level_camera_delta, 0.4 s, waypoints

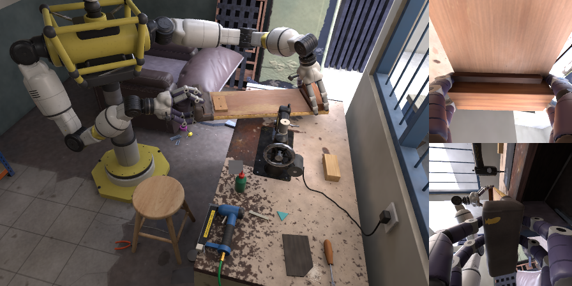R -57 926 1259, 95 15 27, -15 99 -4, 81, tips 29 -49 234, 29 58 235, -29 58 235, -29 -52 234. L 588 931 1377, 36 93 4, -14 1 99, 202, tips 30 123 231, 29 -122 231, -29 -120 230, -29 122 229. Camera 1797, 2 69 72, 100 -3 0

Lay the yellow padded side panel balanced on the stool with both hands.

R421476430501489498485t500527492i500453487m500453487r500542488 L405475499500487502500t500472508i500548512m500538510r500460511
